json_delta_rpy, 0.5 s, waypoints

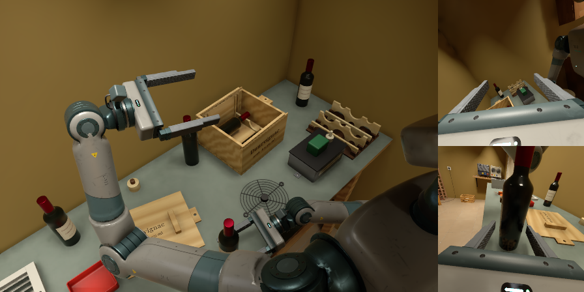R 336 232 55, 3 96 -26, 100 -3 0, 86. L 512 210 528, 3 -99 -14, -96 1 -27, 128. Base. Camera -34 425 989, 61 -29 -73, -45 -90 -2

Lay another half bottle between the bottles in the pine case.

{"right": {"position": {"x": -0.2, "y": 0.0, "z": 3.0}, "rotation": {"roll": -0.1, "pitch": 0.1, "yaw": 0.0}, "grip": 0.38}, "left": {"position": {"x": 0.1, "y": 0.0, "z": -0.1}, "rotation": {"roll": 0.1, "pitch": 0.0, "yaw": 0.0}}}
